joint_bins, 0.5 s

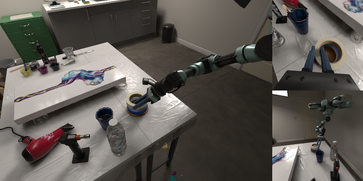R joints 52 49 -92 116 -164 77 52, 564 102 814, 70 8 -71, 11 -99 0, 18. Torso joints 501. Camera 430 580 1349, 19 -73 -66, -97 -22 -4

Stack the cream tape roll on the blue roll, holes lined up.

127 135 121 125 128 124 139 0 128
